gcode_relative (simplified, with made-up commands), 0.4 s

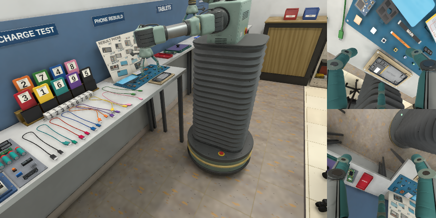R 380 -246 1082, 0 0 -100, 0 100 0, 142, tips 0 -82 147, 71 41 147, -71 41 147. L 452 296 892, 0 0 -100, 92 -38 0, 122, tips 0 69 147, 60 -34 147, -60 -34 147. Base. Camera -298 1200 1310, 49 -68 -54, -84 -54 -8

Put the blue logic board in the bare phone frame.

T2 G91 G1 X15.9 Y23.4 Z-9.1 A0.0 B0.3 C3.3 S94.1
T2 M100 (thumb) 0.0 -7.3 0.1
T2 M100 (index) -13.3 6.5 -0.1
T2 M100 (middle) 13.3 6.7 -0.1
